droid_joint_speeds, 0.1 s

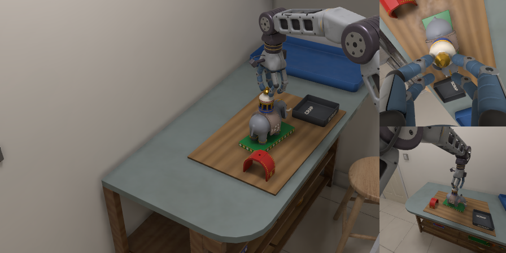R joints 24 35 73 0 72 3, 893 -259 228, 0 -1 -100, 90 -45 0, 30, tips 19 -23 147, 18 23 147, -18 23 147, -18 -23 146. Torso joints 348. Base. Camera 244 1106 1131, 49 -66 -58, -82 -57 -5

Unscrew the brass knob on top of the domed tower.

[0.00, -0.09, 0.16, 0.09, -0.07, 2.07, 0.76, 0.000, 0.000, 0.000, 0.000, 0.000, 0.000, 0.000, 0.000, 0.000, 0.000, 0.000, 0.000, 0.000, 0.000, 0.000, 0.00]
